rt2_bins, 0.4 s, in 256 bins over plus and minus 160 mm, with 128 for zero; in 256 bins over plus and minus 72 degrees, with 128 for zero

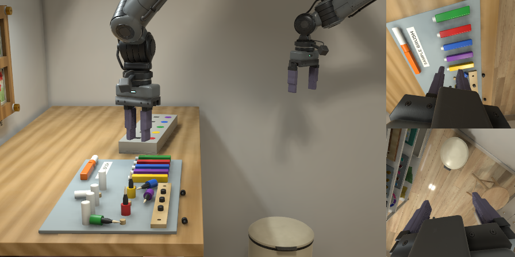R 81 -249 139, 0 0 -100, -17 -99 0, 94. L 119 471 113, -1 3 -100, -96 -29 0, 29. Base. Camera -761 1309 437, 63 -74 -25, -76 -65 0

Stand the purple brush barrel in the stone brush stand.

0 128 128 128 128 128 128 0 128 129 123 135 130 157 178 128 128 128
